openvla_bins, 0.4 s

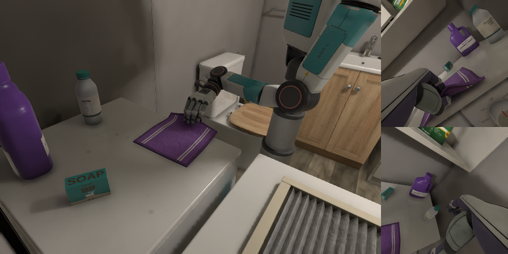R -115 -379 627, -4 84 55, -99 5 -14, 93, tips 15 -10 122, 21 103 119, 4 105 123, -13 105 119, -28 101 98. L -4 -24 830, -32 94 9, 45 7 89, 3, tips 20 -46 119, 23 -62 122, 4 -68 123, -12 -68 120, -28 -70 108. Camera 1309, 4 -84 -55

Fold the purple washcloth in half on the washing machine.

128 128 128 128 128 128 255 128 128 128 128 128 128 128 128 128 128 128 128 128 128 128 124 127 120 198 155 91 0 128 128 128 128 128 128 128 128 128 128 128 128 128 128 128
